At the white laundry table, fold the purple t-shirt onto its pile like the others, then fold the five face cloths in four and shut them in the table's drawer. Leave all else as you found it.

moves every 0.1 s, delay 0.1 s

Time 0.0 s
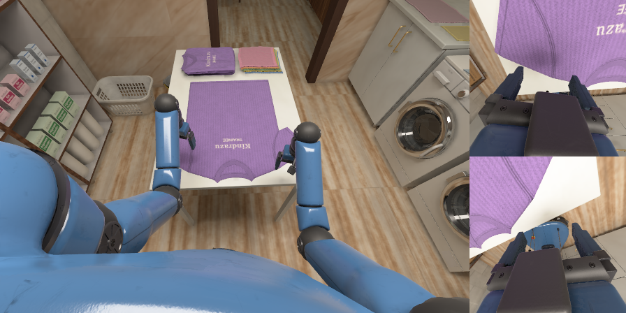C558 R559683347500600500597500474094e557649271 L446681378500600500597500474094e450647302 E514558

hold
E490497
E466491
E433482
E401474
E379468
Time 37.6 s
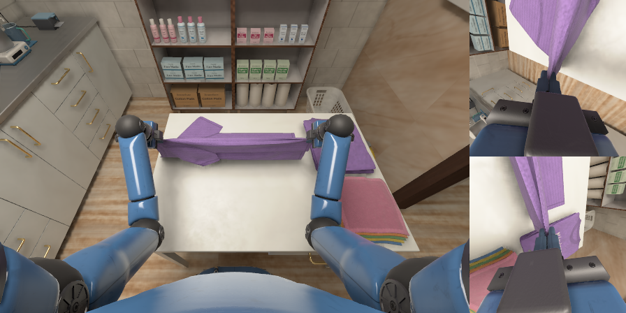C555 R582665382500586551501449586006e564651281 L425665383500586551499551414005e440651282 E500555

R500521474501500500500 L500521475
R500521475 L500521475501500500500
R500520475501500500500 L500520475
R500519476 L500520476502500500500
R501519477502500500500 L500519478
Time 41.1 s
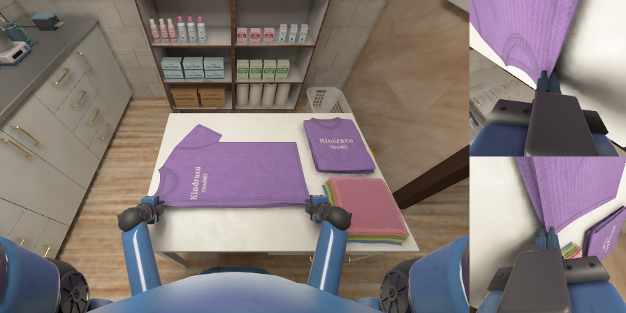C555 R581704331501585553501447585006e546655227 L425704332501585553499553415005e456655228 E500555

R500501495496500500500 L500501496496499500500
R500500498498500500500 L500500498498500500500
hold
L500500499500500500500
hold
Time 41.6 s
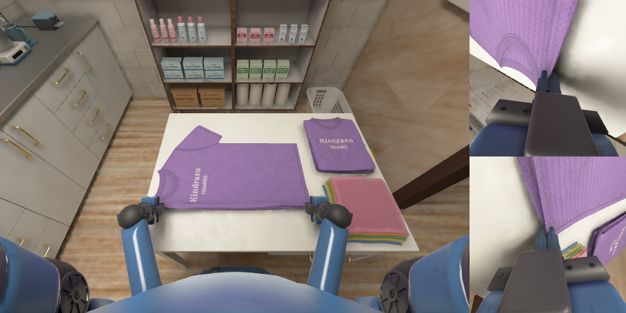C555 R581704329501587549500451587006e547656228 L425705331501587549499549413005e456655229 E500555

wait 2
R500500500500500500504 L500499500500500500510
L500499500500500500505
hold
L500500500
R500500499500500500521 L500500500500500500516
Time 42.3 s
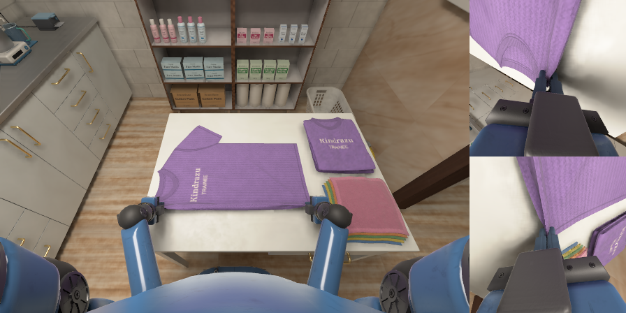C555 R581705329501587549500451587010e547656228 L425705331501587549499549413010e456655229 E500555

hold
hold
hold
hold
hold
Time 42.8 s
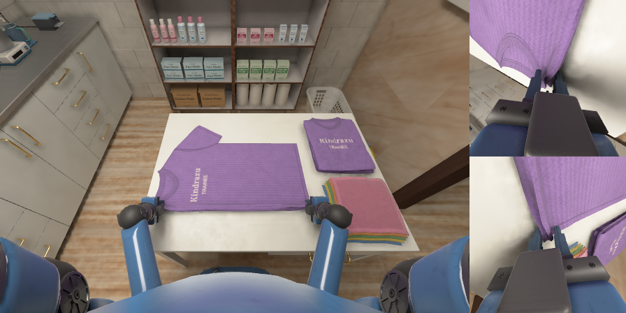C555 R581705329501587549500451587027e547655228 L425705331501587549499549413027e456655229 E500555

R500499500500500500509 L500500500500500500509
hold
hold
hold
hold
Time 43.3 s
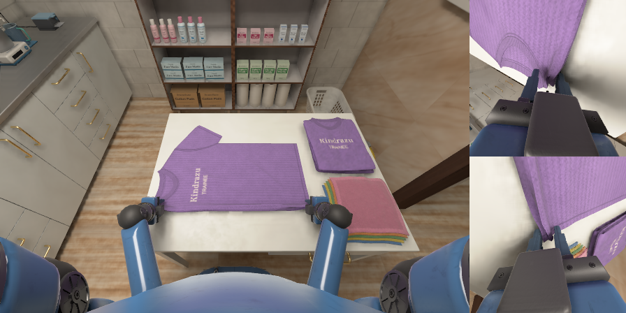C555 R581704329501587549500451587036e547655228 L425705331501587549499549413036e456655229 E500555

hold
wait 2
R500500500499500500500 L500499499
R500500499 L500499499499500500500
R500499498498500500500 L500499498498500500500
R500498496497500500500 L500499497497500500500
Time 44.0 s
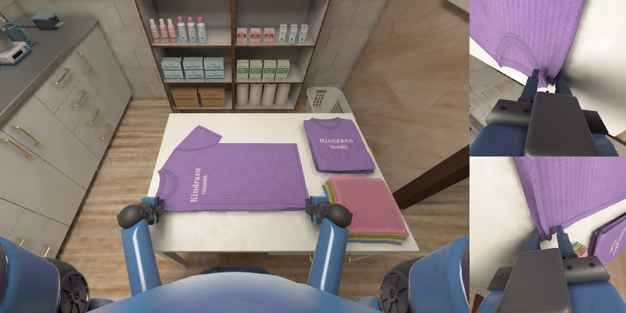C555 R581704329501588547501453588036e547656228 L425704330500588547499547412036e456655229 E500555

R500498494496500500500 L500498494495500500500
R500499491493500500500 L500498491493500500500
R500498488491500500500 L500498488491500500500
R500497486490500500500 L500498486490500500500
R500497485489500500500 L500497485489500500500
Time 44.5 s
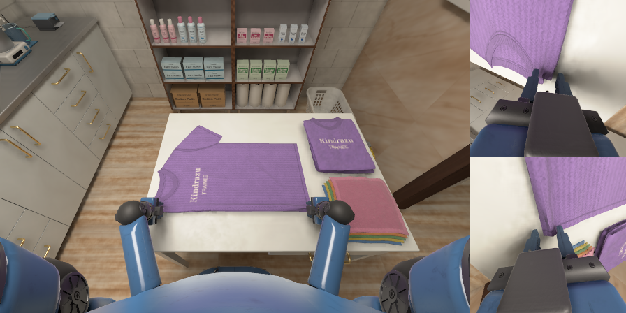C555 R581703323501594535501465594036e548656230 L425703325500594534499534406036e455656231 E500555

R500497486489500500500 L500496485489500500500
R500496487490500500500 L500496487490500500500
R500496490492500500500 L500496490492500500500
R500495493494500500503 L500495493494500500503
R500493497496500500500 L500493497496500500500
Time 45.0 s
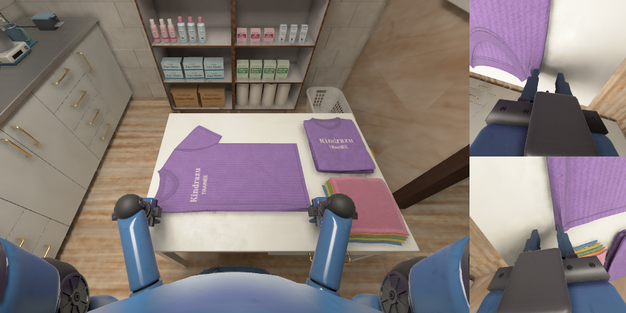C555 R581701317501598519501481598036e550657233 L425701318500598519499519402036e453657234 E500555

R500491500497500500508 L500491501498500500508
R500488502 L500488503498500500500
R500485504499500500509 L500485503498500500507
R500483505499500500500 L500483504
R500482504499500500506 L500482504499500500506
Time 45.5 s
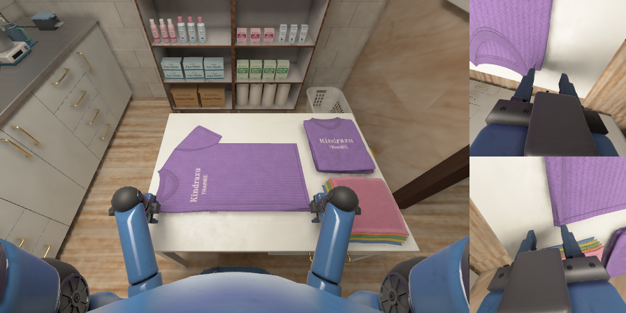C555 R581693318501599516501484599057e552657237 L425693320500599515499515401057e451657238 E500555

R500483504499500500500 L500483504
R500485504 L500485504499500499503
R500489503499500500500 L500489503
R500492502 L500492502500500500500
R500496501 L500496501
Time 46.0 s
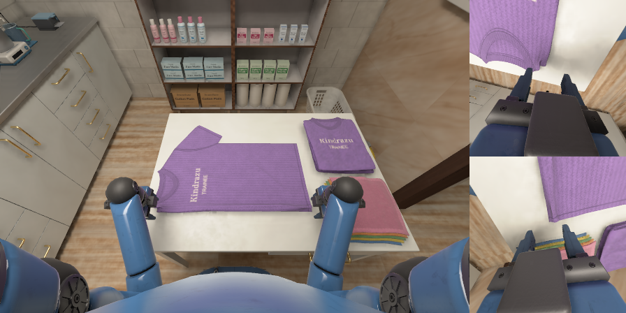C555 R581687320501599514501486599058e554658242 L425687322500599514499514401060e449658243 E500555

R500499500500500500503
hold
hold
hold
hold
hold
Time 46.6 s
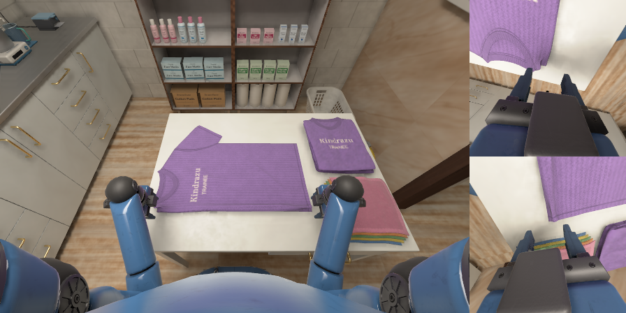C555 R581687320501599514501486599061e554658242 L425687322500599514499514401060e449658243 E500555

R500500503 L500500503
R500500508 L500500508499500500500
R500501515499500500500 L500501515
R500502522498500500503 L500502521499500500503
R499503527498500500500 L501503527498500500500
R499503532498500500500 L501503533497500500504
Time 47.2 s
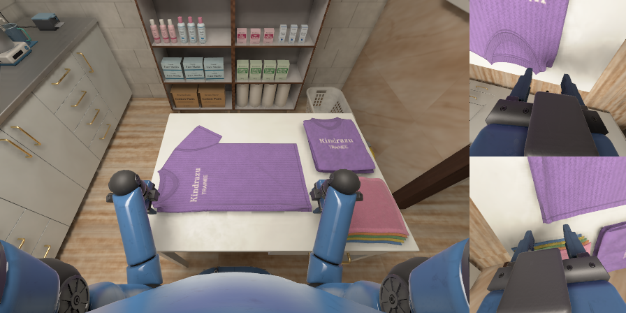C555 R581687328501599512501488599061e557658252 L425688329500599512499512401060e446658253 E500555

R499503536497500500500 L501503537497500500500
R499504540497500500505 L501504540498500500500
R500505542497500500500 L501505542498500500500
R500505543498500500500 L501505543497500500503
R499505544498500500500 L500505544497500500500
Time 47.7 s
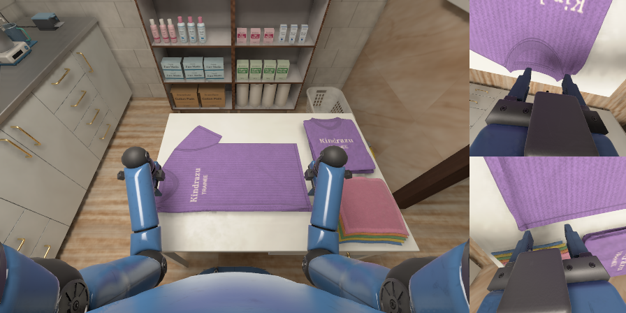C555 R581690349501600506501494600066e562654273 L426690351500600506499506400067e442654275 E500555

R499505543498500500503 L500505543498500500500
R499506542498500500500 L501506541498500500500
R499506540498500500500 L501506540498500500503
R499506537498500500500 L501506537499500500500
R500506533 L501506533499500500500
